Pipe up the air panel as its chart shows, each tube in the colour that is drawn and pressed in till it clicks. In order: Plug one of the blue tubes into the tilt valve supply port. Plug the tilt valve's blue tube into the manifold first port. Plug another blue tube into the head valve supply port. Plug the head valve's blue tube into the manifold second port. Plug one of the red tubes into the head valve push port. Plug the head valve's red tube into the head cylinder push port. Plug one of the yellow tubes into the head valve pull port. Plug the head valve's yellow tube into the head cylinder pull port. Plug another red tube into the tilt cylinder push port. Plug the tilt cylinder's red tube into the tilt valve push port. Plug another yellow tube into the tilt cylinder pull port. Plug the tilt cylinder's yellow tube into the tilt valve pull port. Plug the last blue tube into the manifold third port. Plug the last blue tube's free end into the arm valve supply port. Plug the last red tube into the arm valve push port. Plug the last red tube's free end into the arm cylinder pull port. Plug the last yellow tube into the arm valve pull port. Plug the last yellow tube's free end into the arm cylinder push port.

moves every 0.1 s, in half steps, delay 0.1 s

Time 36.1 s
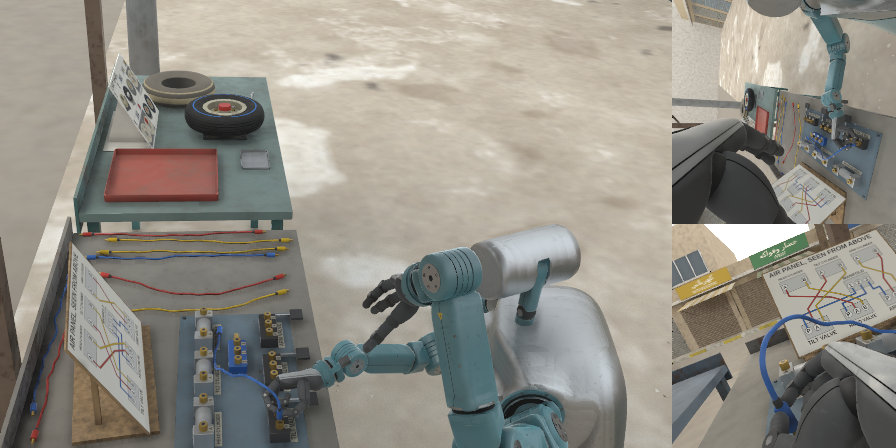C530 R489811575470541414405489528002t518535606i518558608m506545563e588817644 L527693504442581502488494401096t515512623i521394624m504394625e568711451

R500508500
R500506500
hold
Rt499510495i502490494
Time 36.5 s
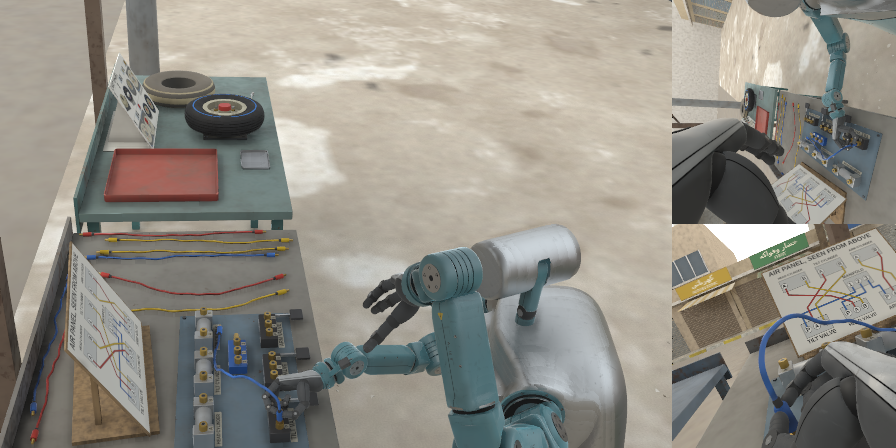C530 R489813575470540414405489528002t518535606i518558608m506545563e588817644 L527693504441581502488494401096t515512623i521394624m504394625e568711451

Rt500511494i503489493
Rt500514492i503486491
R501504504t500516491i502485490
R502504509500500502500t501518490i501484490
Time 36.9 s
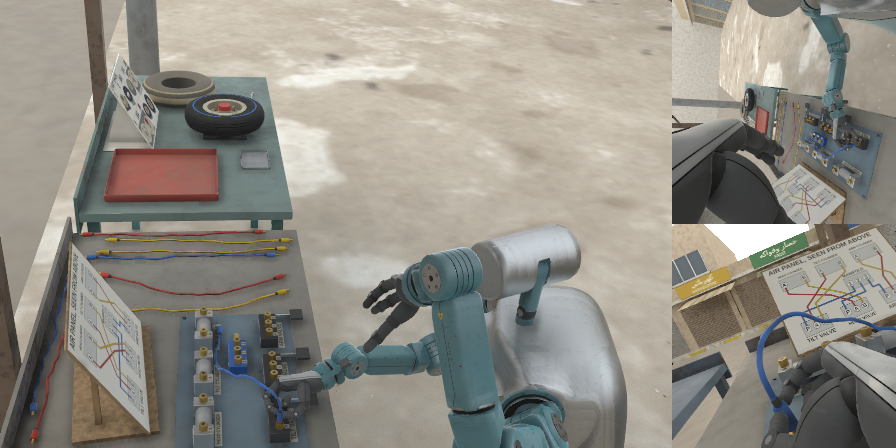C530 R489813575470541414405489528002t518535606i520558607m506545563e588817644 L527693504442581502488494401096t515512623i521394624m504394625e568711451

R503508507501500504500
R501512504501500504500
R504516503503500505500
R504518501503500507500
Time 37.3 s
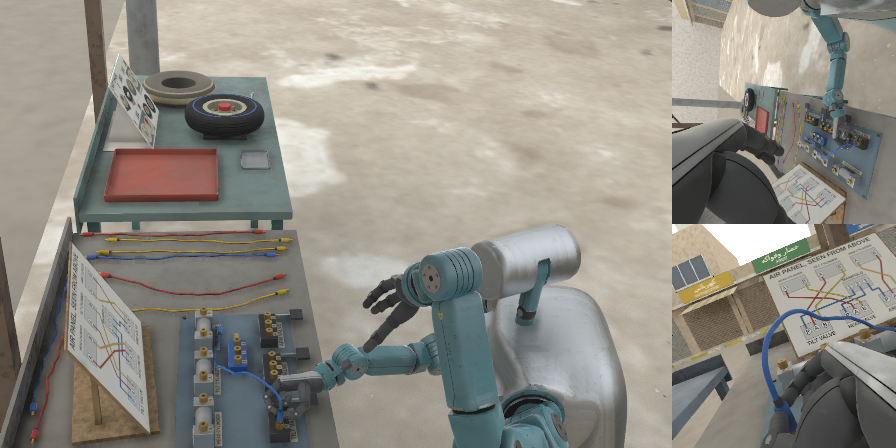C530 R489813576468540414405486528001t518535607i518558607m506545563e589817645 L527693504442581502488494401096t515512623i521394624m504394625e568711451

R504520501505500507500
R504524501505500507500
R504528501503500505500
R504532501
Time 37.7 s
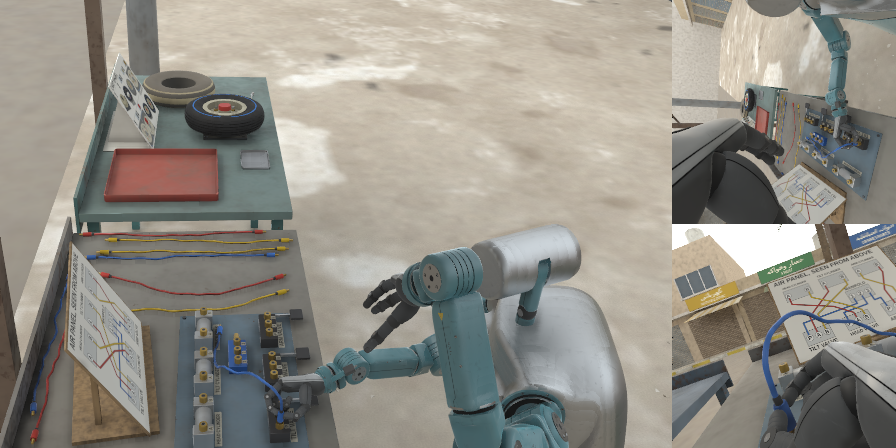C530 R489814576466539415406479528001t520536606i518559608m506545563e590818645 L527693504441581502488494401096t515512623i521394624m504394625e568711451

R504532501
hold
hold
hold
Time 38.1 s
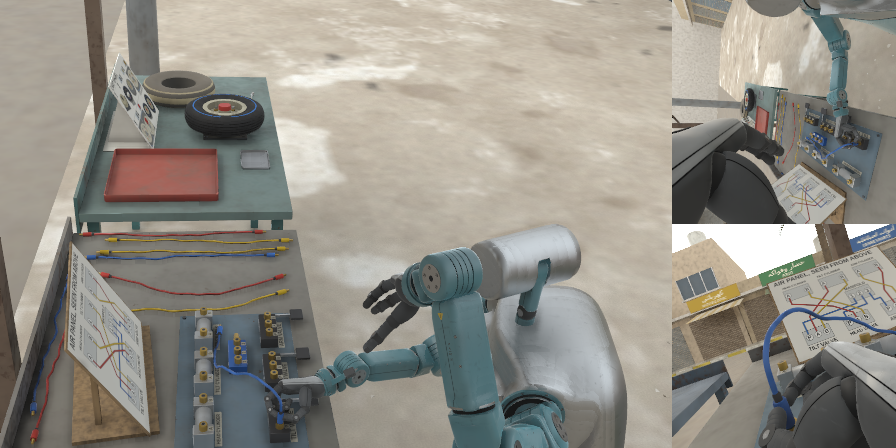C530 R490816576465539415407478528001t522537606i518559608m506545563e591818645 L527693504442581502488494401096t515512623i521394624m504394625e568711451

R500510500t499512493i503487493
R498504500t499504498i501495498
R498500498t499500500i499500500
R500498500t499499500i497501500
R508488520502498498500t499498500i498502500
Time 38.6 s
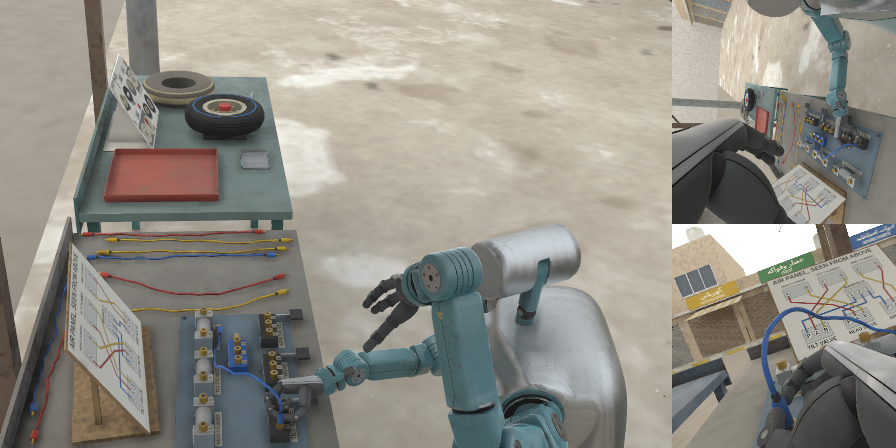C530 R489816576466540415406479528001t522536606i519560608m506545563e591818645 L527693504442581502488494401096t515512623i521394624m504394625e568711451

R516472542507496497500t500497500i499502499
R516456556517488495500t499494500i499506500m500499502
R512450555530480492500t497494501i499506500m500499505
R505452546537476489500t497495500m500500506
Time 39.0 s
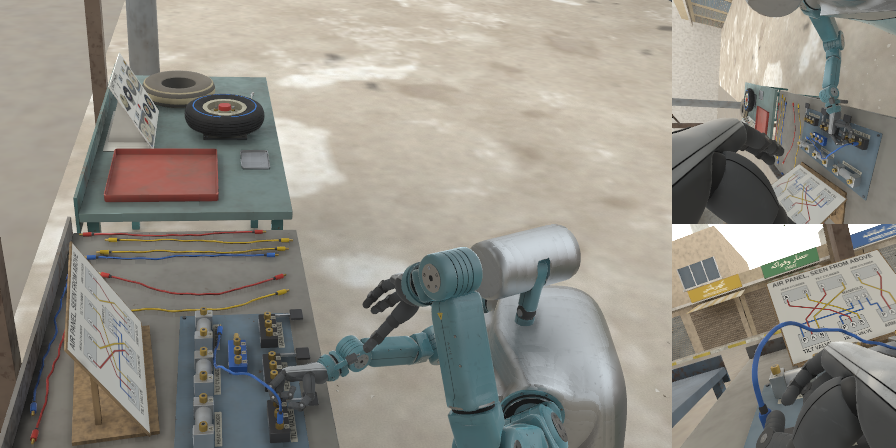C530 R492811584470546416405479523006t522532606i518563608m506545563e590813655 L527693504441581502488494401096t515512623i521394624m504394625e568711451

R499460535539474489500t497497500m500500506
R494464533541474490500m500500505
R491466537540474492500m500499505
R491468545540472494500
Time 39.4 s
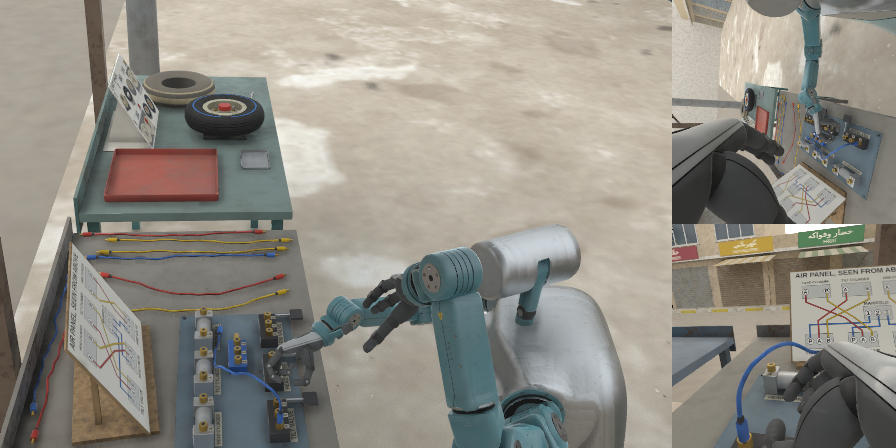C530 R493803593488570429401483500013t518527606i517567608m506544571e578796669 L527693504441581502488494401096t515512623i521394624m504394625e568711451

R492468551540472495500t499497500i500502500
R491468555539472497500t498492500i499508499
R491470557539470499500t498487503i498513503
R491472557535472501500t497485510i498516511
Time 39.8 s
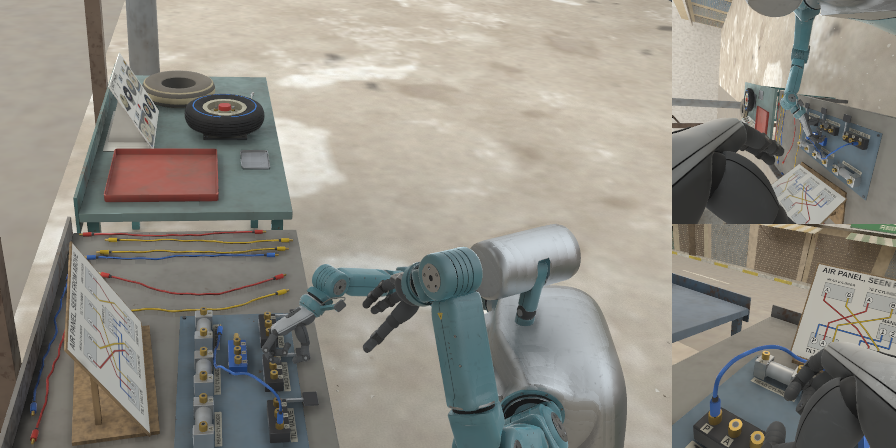C530 R491797604503587452403490476018t517524606i517570608m506544574e570782672 L527693504441581502488494401096t515512623i521394624m504394625e568711451

R494476554531476500500t499485515i499516517
R495480546526480501500t500482514i500516513
R495484536520484502500t501481508i501512506
R496492520512492500500t501485502i501510500
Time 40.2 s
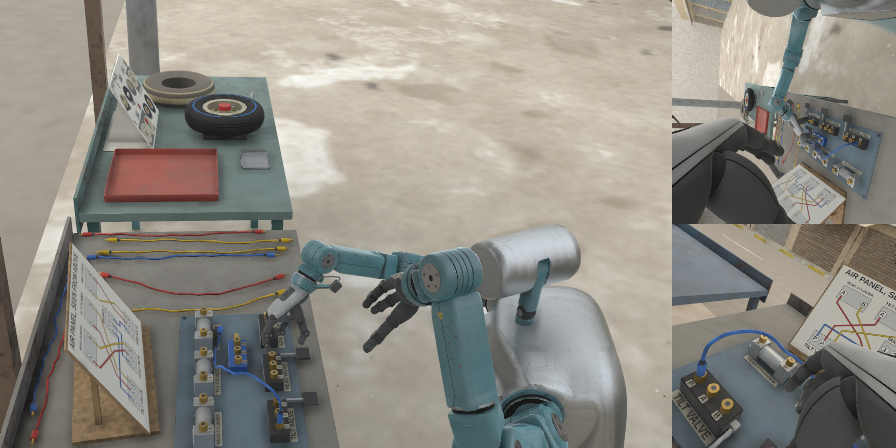C530 R490792616509596474409497458049t515504622i515593625m506544574e566773673 L527693504441581502488494401096t515512623i521394624m504394625e568711451

Rt500492499i500508498
R500500500t499496499
hold
hold
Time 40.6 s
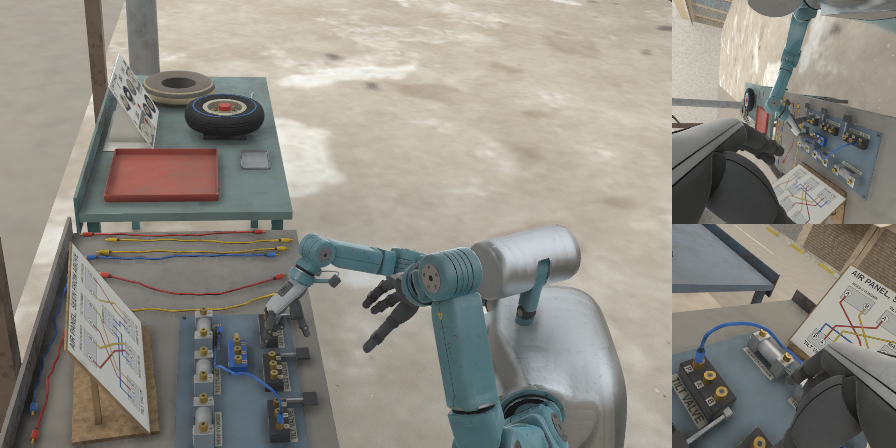C530 R490791619510597479411500454069t516489623i515604624m506544574e565771673 L527693504442581502488494401096t515512623i521394624m504394625e568711451

B501499500
B506494500
B515486499
B525476498
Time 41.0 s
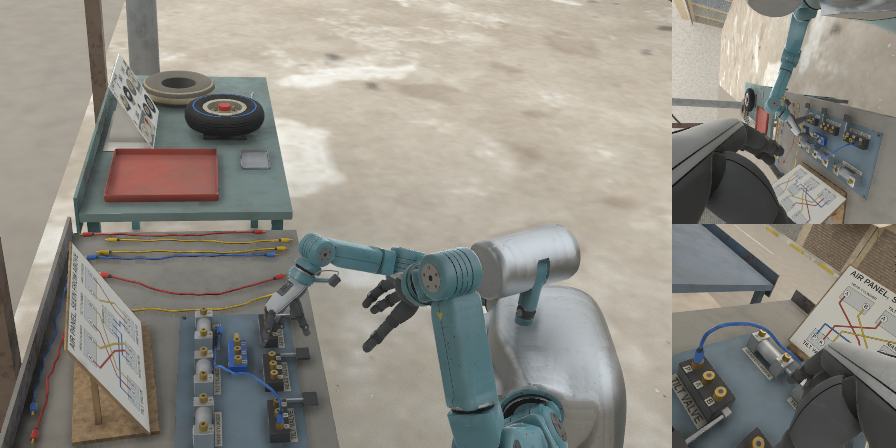C530 R489790620510597480411499454070t515488623i515604624m506544574e564771674 L527693504441581502488494401096t515512623i521394624m504394625e567711452

B533468498
B538462498
B541459498
B542460498
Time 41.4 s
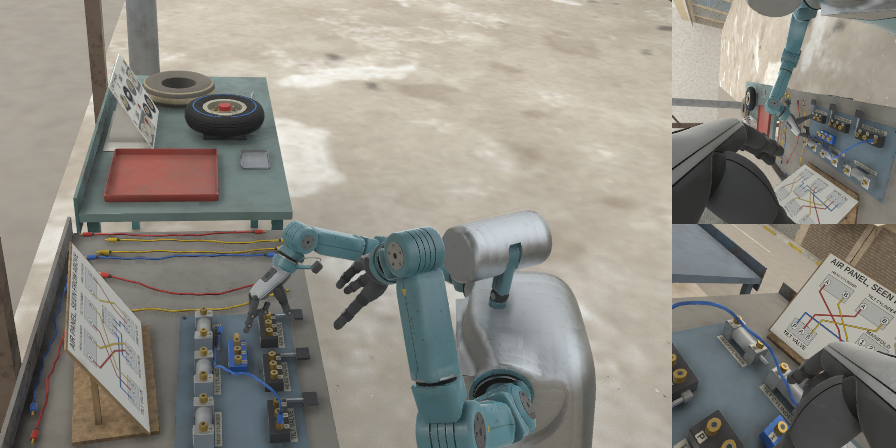C530 R477791636510597479411499455070t515488623i515604624m506544574e553771689 L514693520441581502488494401096t515512623i521394624m504394625e555711467

B539463497
B533468497
B525475499
B516484500
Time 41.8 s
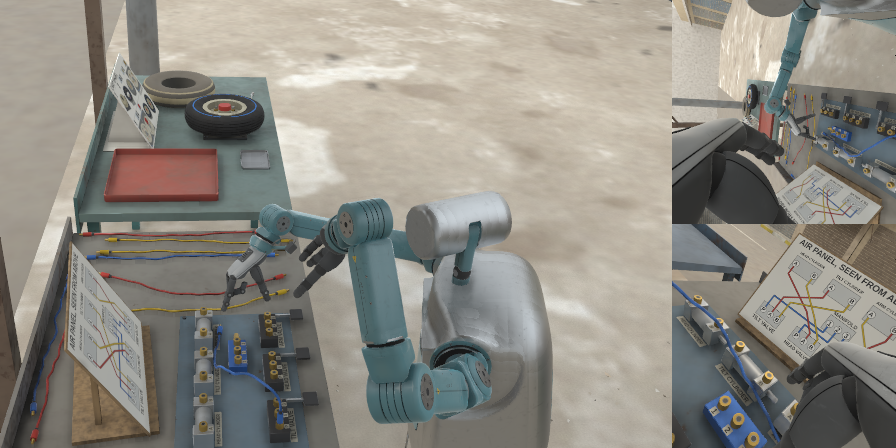C530 R462791656510597479410500456070t515488623i515604624m506544574e538771708 L498693541442581502487494401096t515512623i521394624m504394625e539711486

hold
hold
hold
hold
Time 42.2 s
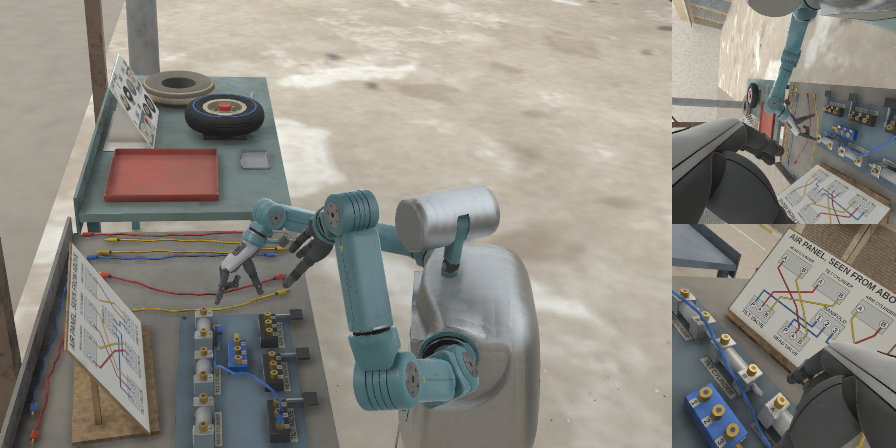C530 R459791661510597479410500456070t515488623i515604624m506544574e535771713 L495693545442581502487494401096t515512623i521394624m504394625e535711491

hold
hold
hold
R497506507507492503500
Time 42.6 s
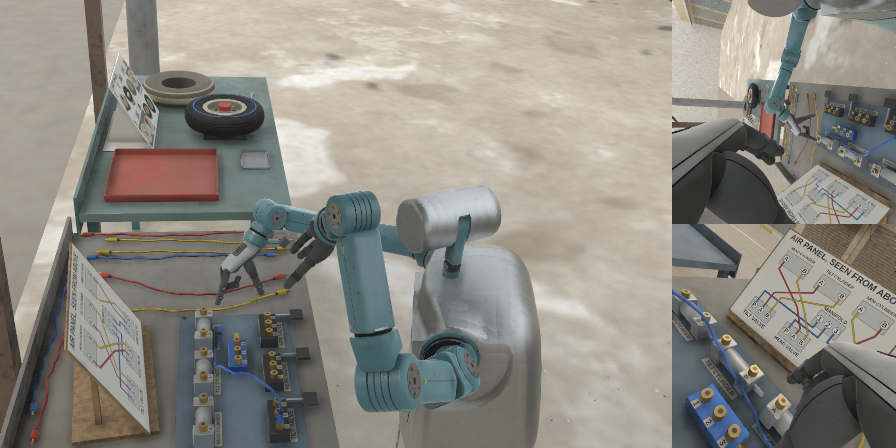C530 R459791660510597479410499456070t515488623i515604624m506544574e535771713 L495693545442581503487494401096t515512623i521394624m504394625e535711491

R493514517513484507500
R489518524520476510500
R488522530526472513500
R487524534528468516500
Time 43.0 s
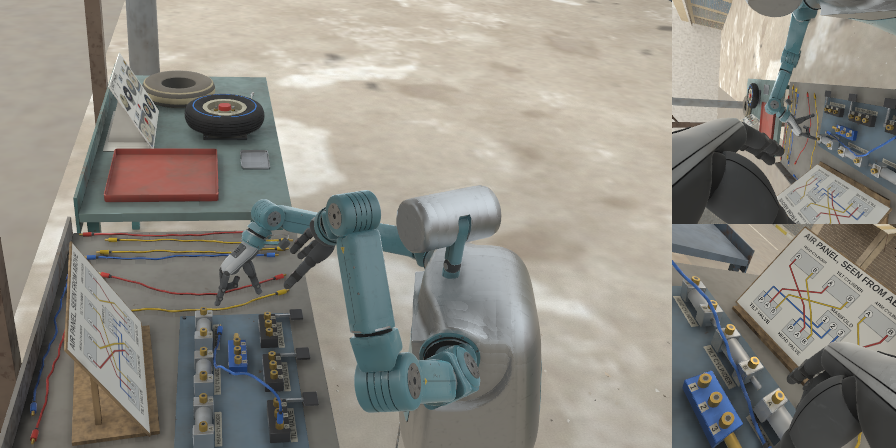C530 R458793664507599489416500446070t515488623i515604624m506544574e534770713 L495693545442581503487494401096t515512623i521394624m504394625e535711491

R487528534527466518500
R487528536527466518500
R489528537525466517500
R489528535523466519500
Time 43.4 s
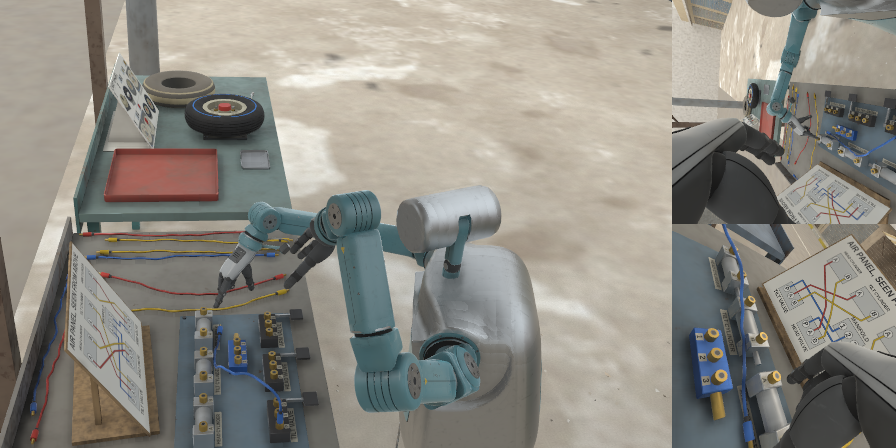C530 R454799672495599509431503428070t515488623i515604624m506544574e534770713 L495693545442581503487494401096t515512623i521394624m504394625e535711491

R490528531521468518500
R493530527517472516500
R494532521513476515500
R495534513512482512500
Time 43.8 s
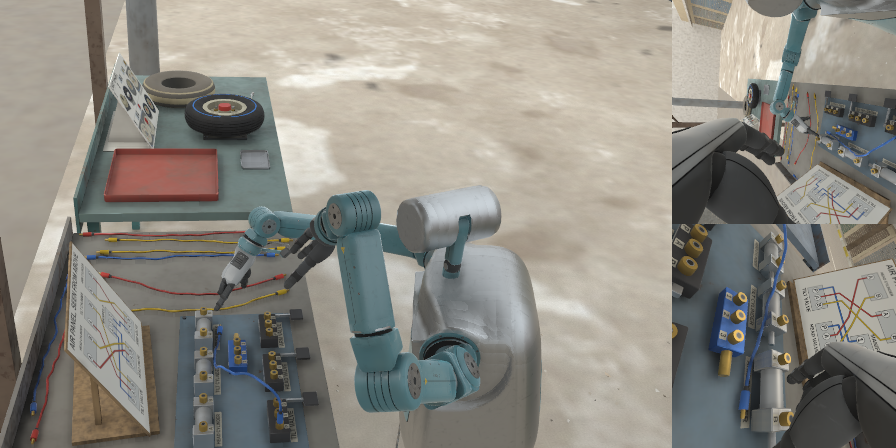C530 R452805679479595521449508414070t515488623i515604624m506544574e537772714 L495693545442581503487494401096t515512623i521394624m504394625e535711491

R498532508509486508500
R499520504
hold
hold
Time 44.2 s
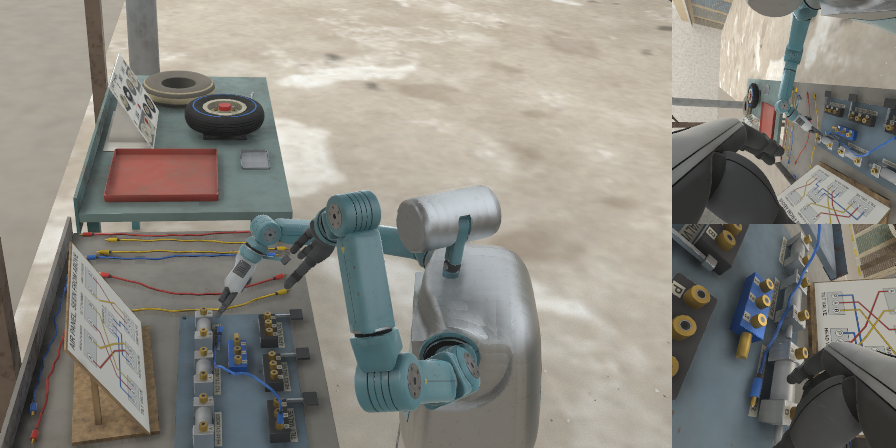C530 R451811682470592524458510410070t515488623i515604624m506544574e539775715 L495693545442581503487494401096t515512623i521394624m504394625e535711491

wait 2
R500500498
R502500498
R502500498
hold
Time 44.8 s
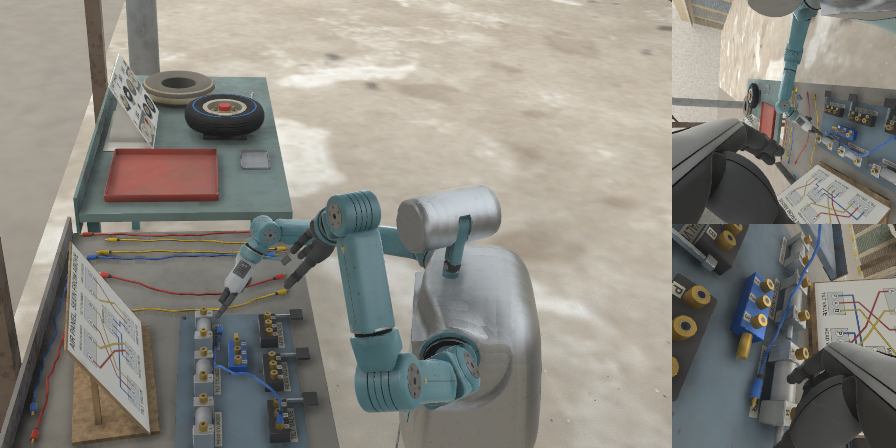C530 R451811681470592524458510410070t515488623i515604624m506544574e539775715 L495693545442581503487494401096t515512623i521394624m504394625e535711491

hold
R496512501
R491526502
R489538502500502500500
R489540502
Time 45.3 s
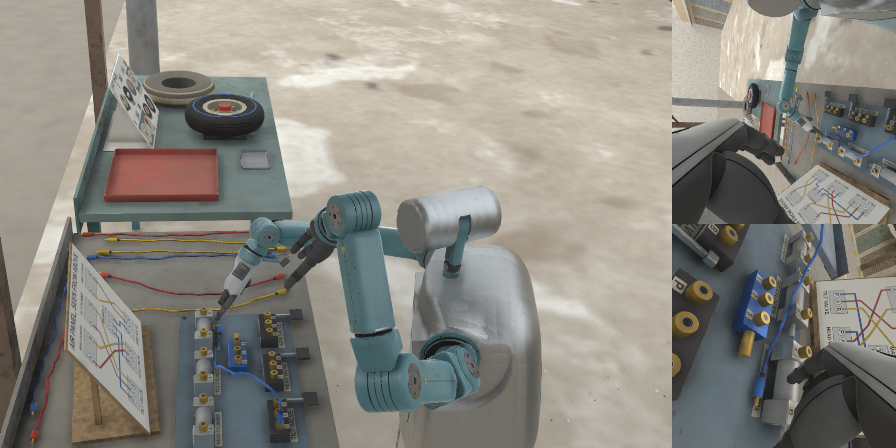C530 R450814681471592524458510410070t515488623i515604624m506544574e538776714 L495693545442581503487494401096t515512623i521394624m504394625e535711491

R491538502
R496534501
R498528502502502502500
R500522500
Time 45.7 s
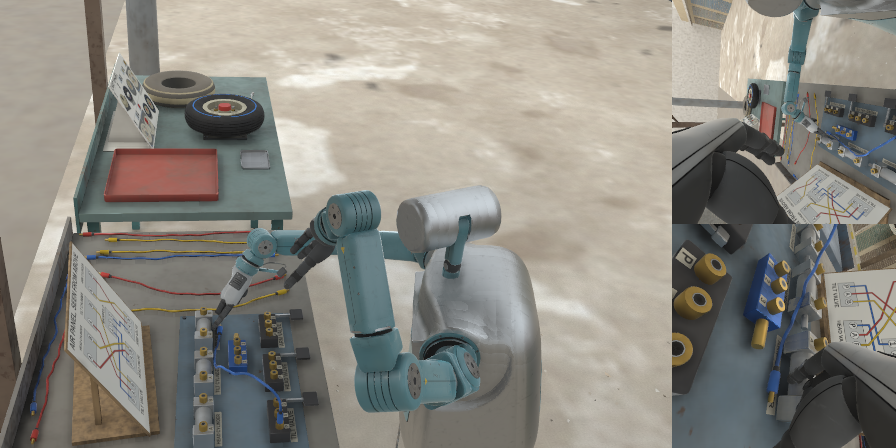C530 R448822682471592524457510410070t515488623i515604624m506544574e538779712 L495693545442581503487494401096t515512623i521394624m504394625e535711491

R508512502500500500500
R518504501
R526500505
R530500504
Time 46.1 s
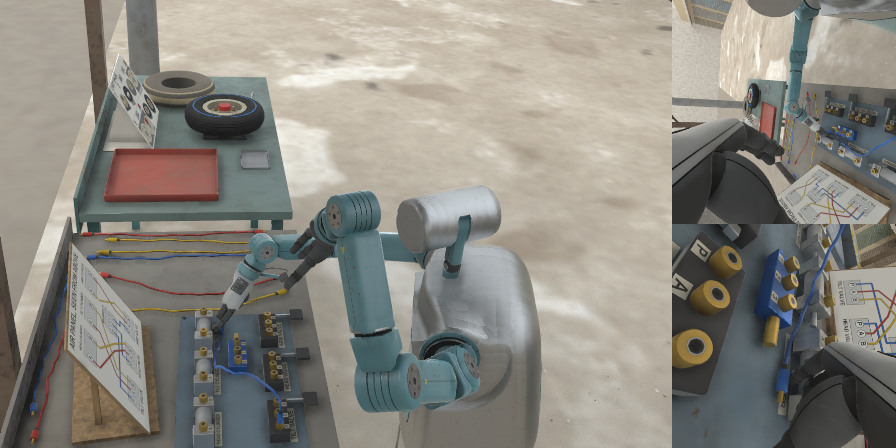C530 R450825682470592525456510411070t515488623i515604624m506544574e540780713 L495693545442581503487494401096t515512623i521394624m504394625e535711491

R530500504e524494523
R528500503
R524500503
R520500504
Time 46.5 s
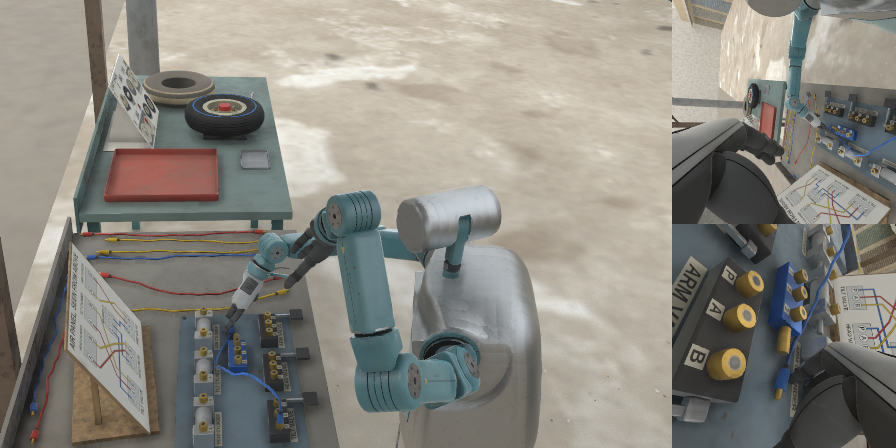C530 R456824683470592525456510411071t515488623i515604624m506544574e545780718 L495693545442581503487494401096t515512623i521394624m504394625e535711491

R512490502
R504478501500502500500t500502501i500497501
R498464498500504502500t500507501i500491501
R497458493502508502500t500512501i500487501
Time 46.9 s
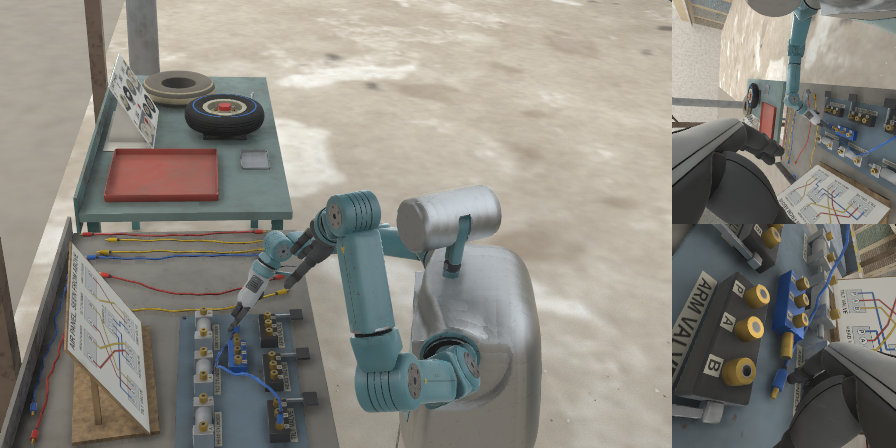C530 R459822683470592525456510411070t515488623i515604624m506544574e547779720 L495693545442581503487494401096t515512623i521394624m504394625e535711491

R498458489503516505500t500513501i500488497
R497464485503524507500i500489490
R499476485505528507500i501488483
R497488483505528507500t500501497i501490486
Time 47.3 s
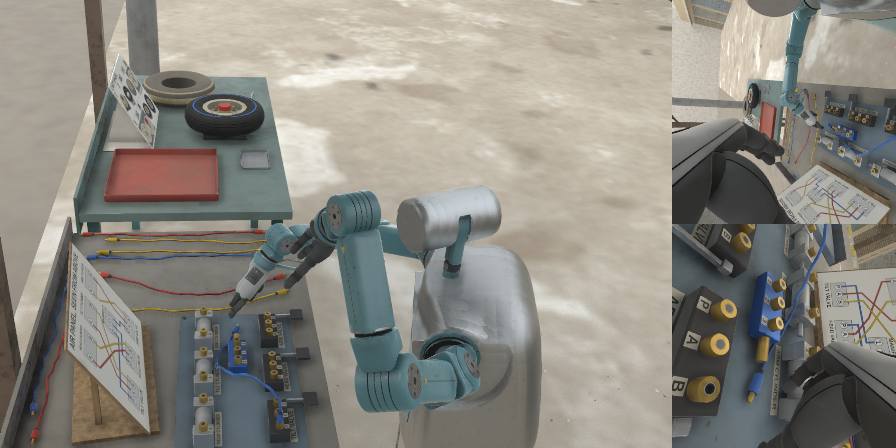C530 R458814682470591530446510417046t515503626i515586622m506544574e546777720 L495693545442581503487494401096t515512623i521394624m504394625e535711491

R497494483505530507500t500505493i501490492
R498500481505530507500t500510486i501490498
R496504481505528507500t501511484i501495500
R496508481505528507500t501510488i501495500
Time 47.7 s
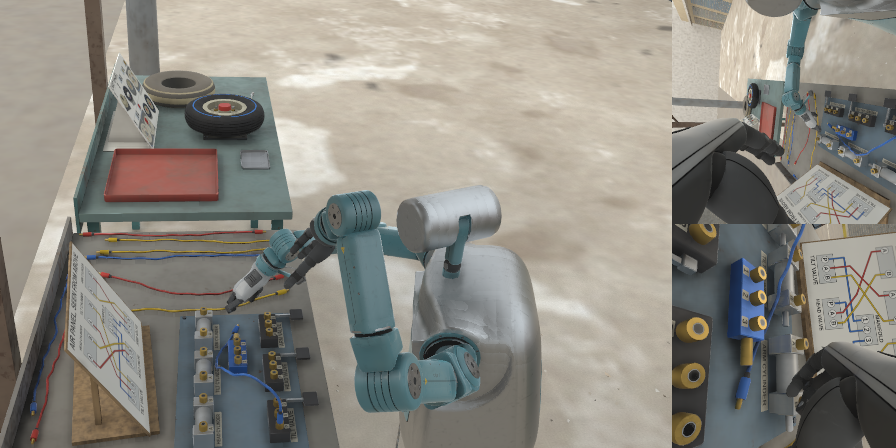C530 R458812678473588539428509431033t515510619i517572608m506544574e544778718 L495693545442581503487494401096t515512623i521394624m504394625e535711491

R496512481504530509500t501509494
R496514479504530509500t501509498
R496516477505528507500t501503499
R496518477505528507500t501501500
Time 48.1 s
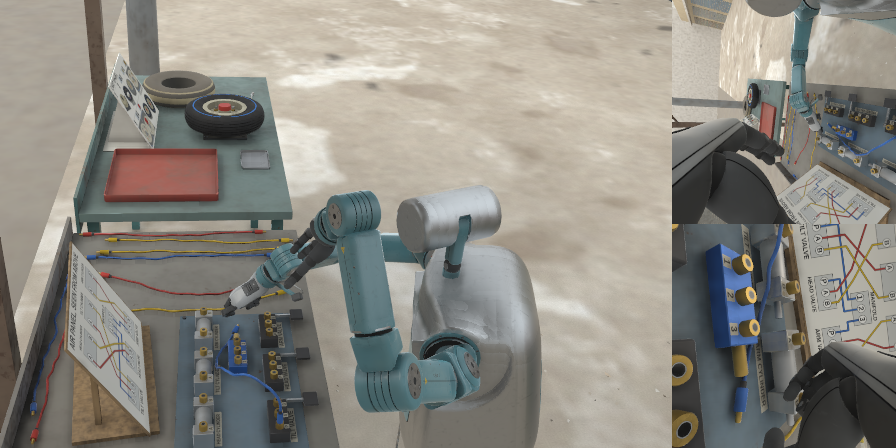C530 R457814674477585547415506448018t516522607i518567608m506544574e541782713 L495693545442581503487494401096t515512623i521394624m504394625e535711491

R496518479504528509500t500502500
R496518479505528507500
R496518481505524507500t500502499i500497499m500500499
R495516485505520505500t500502500i499500500m500500501
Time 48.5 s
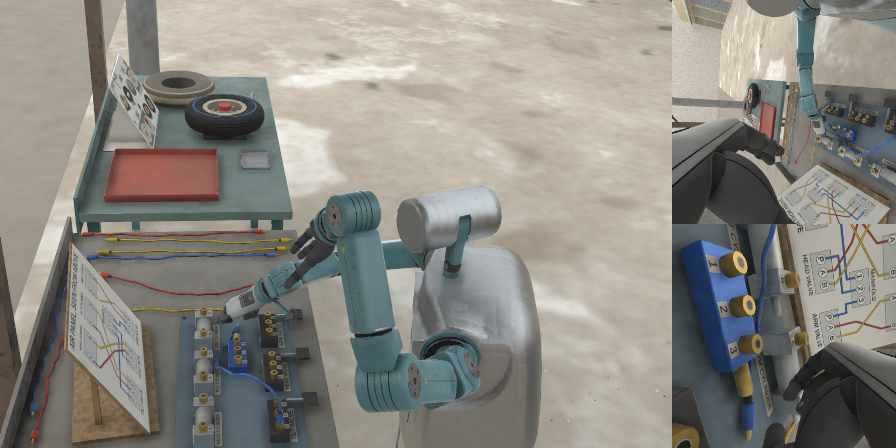C530 R457818670484583554406503467015t517525607i518567608m506544574e536787705 L495693545442581503487494401096t515512623i521394624m504394625e535711491

R498514487503514505500
R498510489502510502500i500501500m500500501
R499506496502506502500
hold
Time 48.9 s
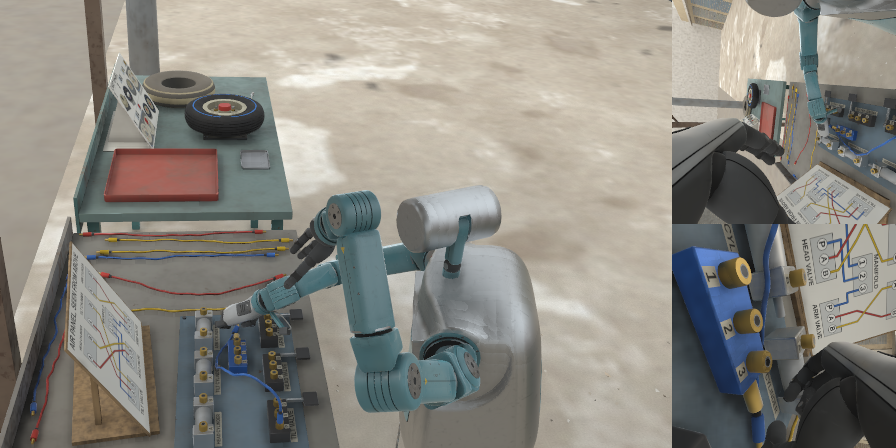C530 R456821667488581557402500479013t517527607i517567608m506544575e534789699 L495693545442581503487494401096t515512623i521394624m504394625e535711491

R500502500500500500500
hold
hold
hold
R499508506496506499500
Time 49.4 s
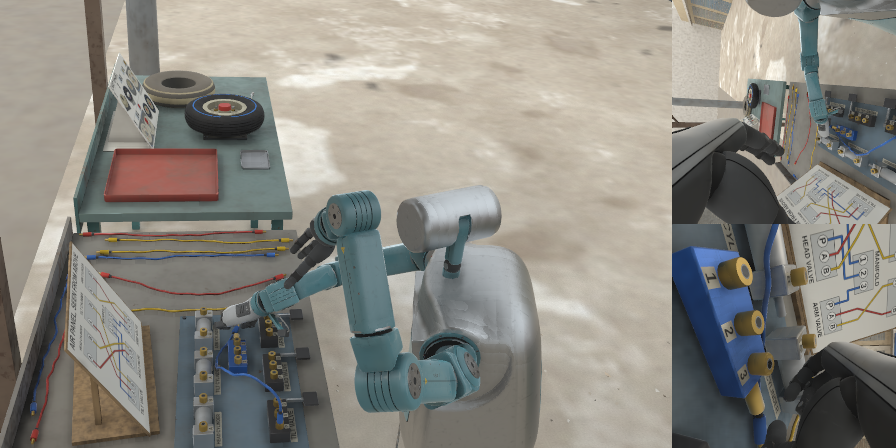C530 R456821667488581558402500480013t517527607i517567607m506544575e534790698 L495693545442581503487494401096t515512623i521394624m504394625e535711491

R498516512492514498500
R497524518490520498500e498502498
R496528522490520498500
R496528522492514498500
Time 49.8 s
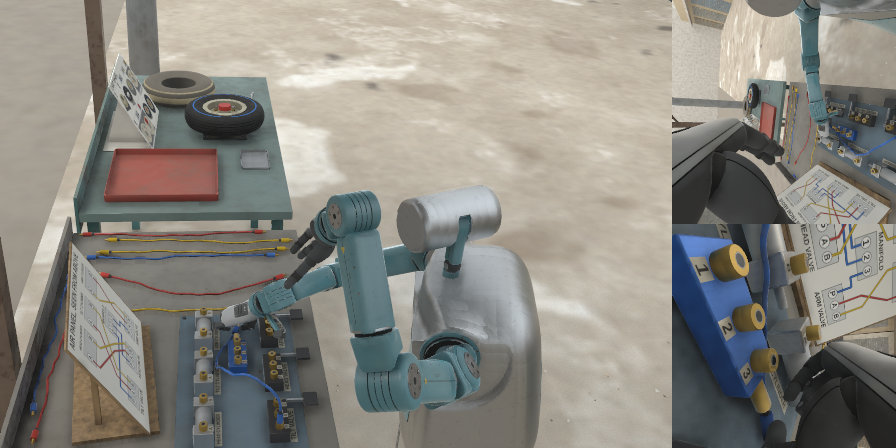C530 R456824669493584554401500488013t517527607i517567607m506544575e534790698 L495693545442581503487494401096t515512623i521394624m504394625e535711491

R497526516494508499500
R500520512
R500516510498502500500
hold
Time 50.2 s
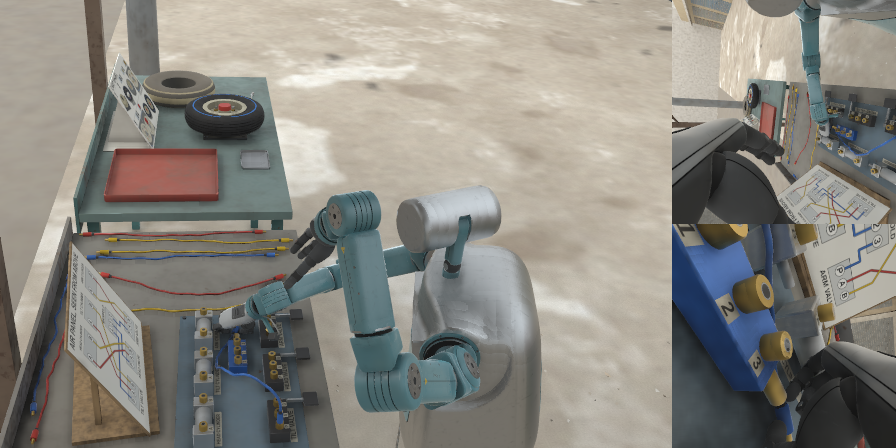C530 R455830673498586551400500496013t517527607i517567607m506544575e535792698 L495693545442581503487494401096t515512623i521394624m504394625e535711491

hold
Ri500501501
Rt501505500i500496501
hold
hold
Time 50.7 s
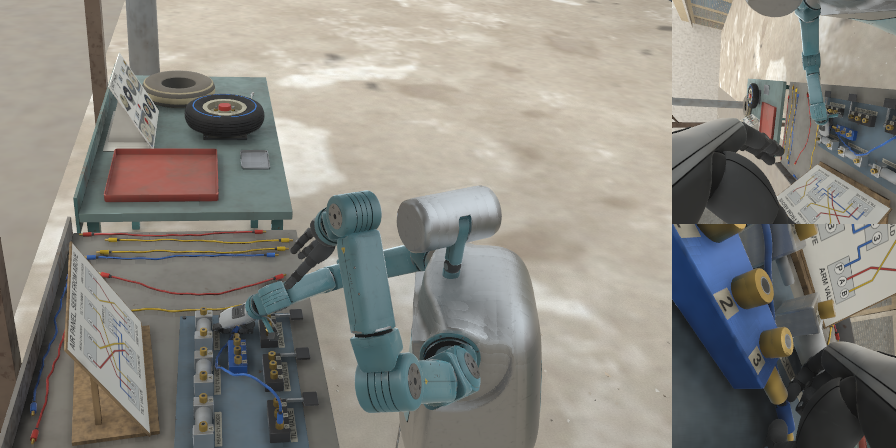C530 R455830673498586550400500496010t517529606i518565607m506544575e535792698 L495693545442581503487494401096t515512623i521394624m504394625e535711491

Ri500496501
Ri500496501
Rt500502501i500496501
Rt500503501i500496501
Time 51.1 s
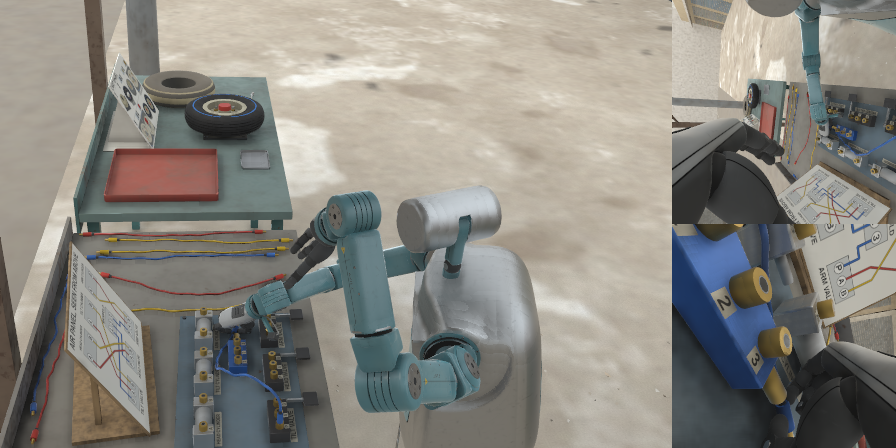C530 R455830673498586550400500496004t518532606i518561607m506544575e535792698 L495693545442581503487494401096t515512623i521394624m504394625e535711491

Rt500499500i500500501
Rt501505497i501495497m500500498
Rt502511493i503489493m500500497
Rt502516491i503485491m500500497
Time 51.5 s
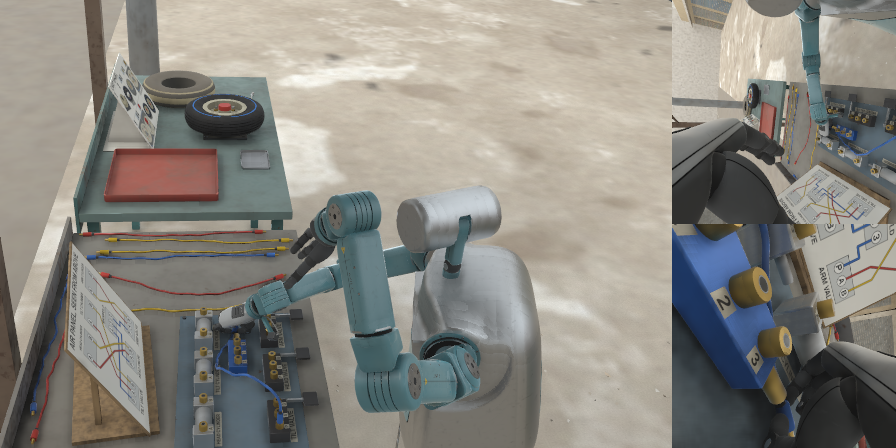C530 R455830673498586550400500496002t517534605i518559606m506544574e535792698 L495693545442581503487494401096t515512623i521394624m504394625e535711491

Ri502486493m500500497
Ri501485493m500500497
Rm500500497
Rt502515492m500500497
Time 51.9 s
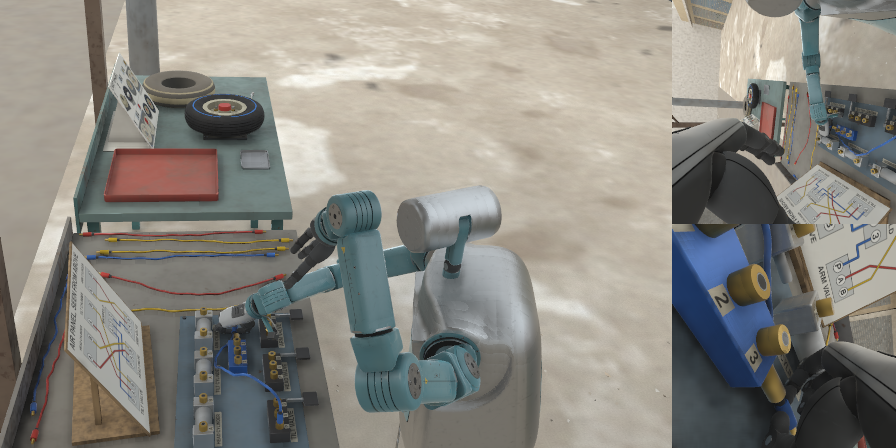C530 R455830674498586550400499497001t518535605i520559606m506544570e535792698 L495693545442581503487494401096t515512623i521394624m504394625e535711491

Rm500500497
hold
R504500499496500497500t502515491m500500497
R506480499488500498500
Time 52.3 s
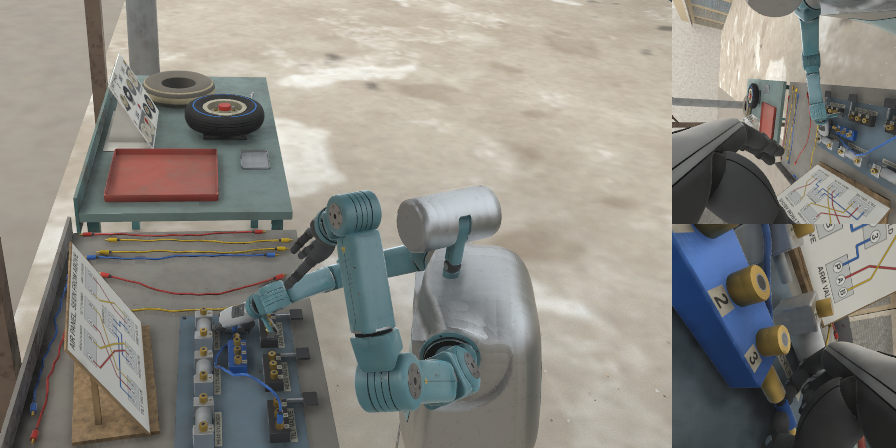C530 R455830674498587550400500497001t518535606i520558607m506544566e535792698 L495693545442581503487494401096t515512623i521394624m504394625e535711491

R504464499478500498500
R505456495469500500500t502513492i501487492m500501498
R506460491465500499500t501511493i500488493
R504468489462500499500t501508496i501492496m500501498
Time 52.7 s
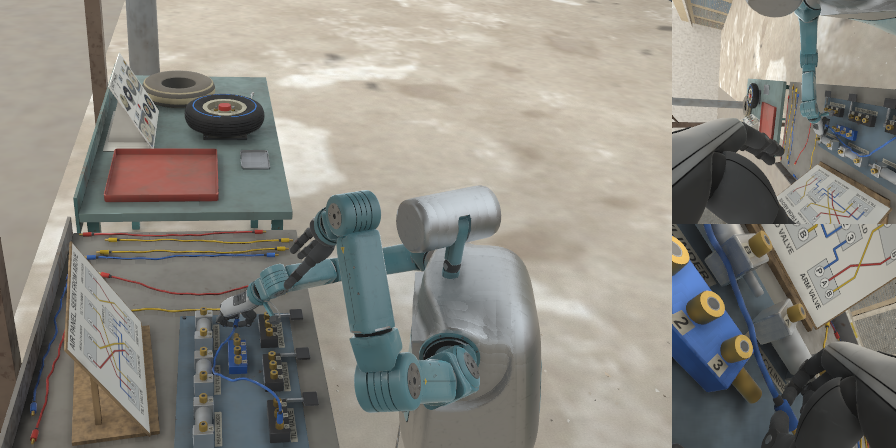C530 R456823672499594534400500497001t519535606i518558607m506544564e536790702 L495693545442581503487494401096t515512623i521394624m504394625e535711491

R502476490462502499500t500506497i501495497
R502480490462502499500
R502484488462502499500
R503486486461502501500
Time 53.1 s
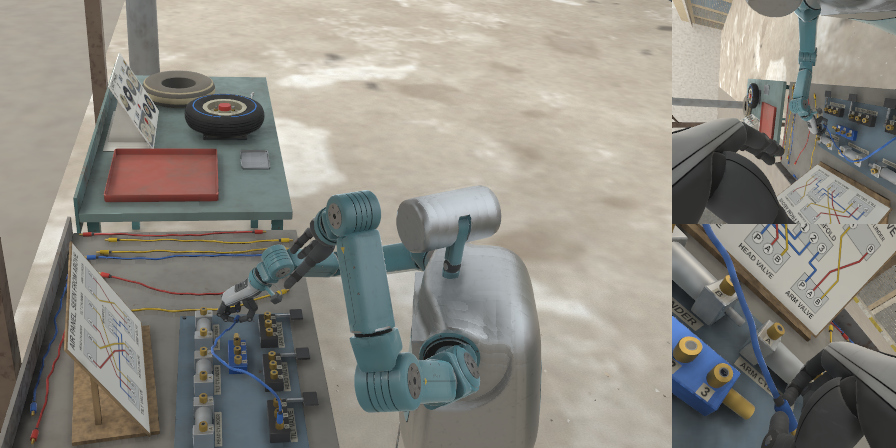C530 R457818669500600506400500498002t518535606i518559607m506545562e539790705 L495693545442581503487494401096t515512623i521394624m504394625e535711491

R503488484461502501500
R503486482461502501500
R502484480462500499500
R502484478462500499500
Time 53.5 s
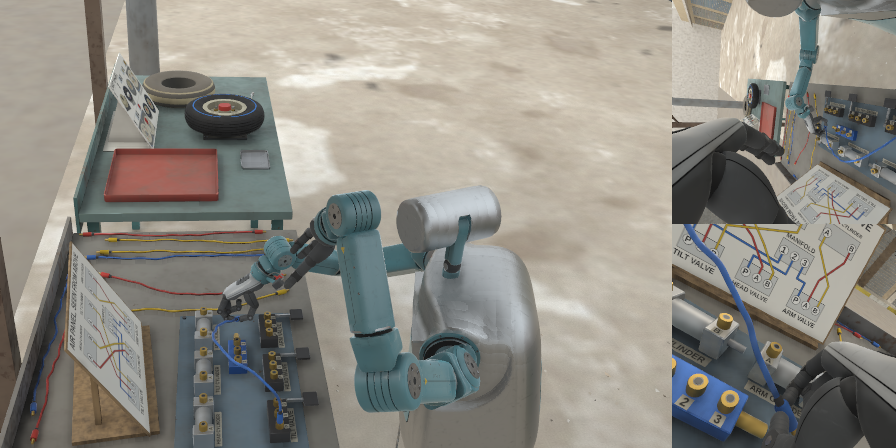C530 R457815664500597478400500499002t518535606i518559607m506545562e542793706 L495693545442581503487494401096t515512623i521394624m504394625e535711491

R503484472459502500500e514512501
R505480466461502501500
R503478462461502501500
R504478456461502501500
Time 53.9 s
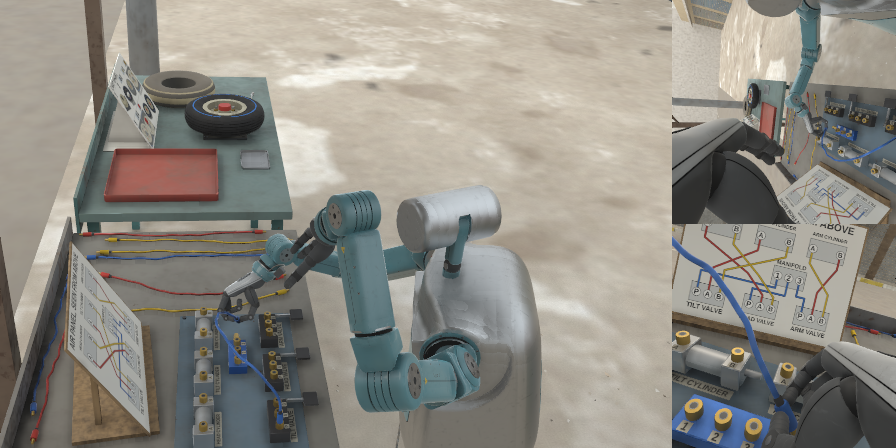C530 R458810657500587451400500500002t518535606i518559607m506545562e545795706 L495693545442581503487494401096t515512623i521394624m504394625e535711491

R506482450462502499500
R506486448461502501500
R506492446461502501500
R509500445463502501500
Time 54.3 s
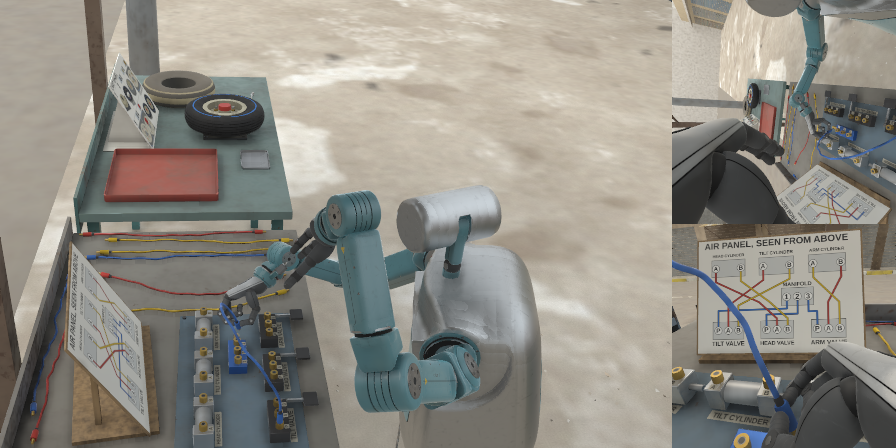C530 R459806645499570428400500502002t518535606i518559607m506545562e547801702 L495693545442581503487494401096t515512623i521394624m504394625e535711491

R508510447465504501500
R507522454469504500500
R506530467478502500500
R504536480485500501500
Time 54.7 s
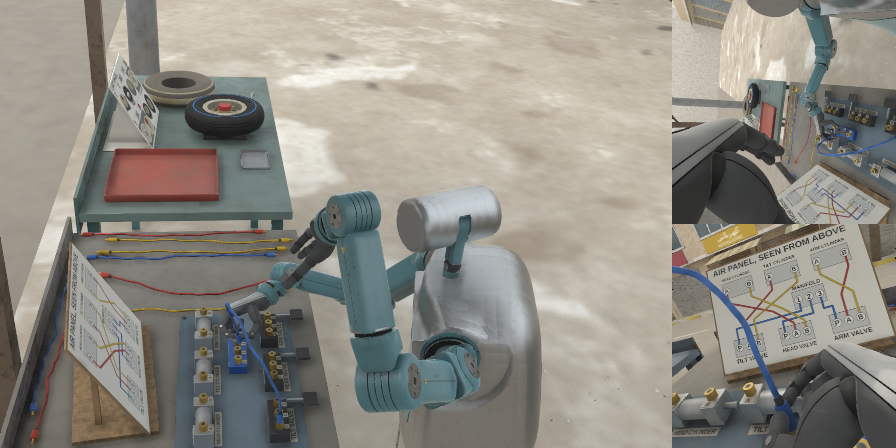C530 R461808634497551414400501504002t518535606i518559607m506545562e552808695 L495693545442581503487494401096t515512623i521394624m504394625e535711491

R502530490492500500500
R501514496
hold
hold
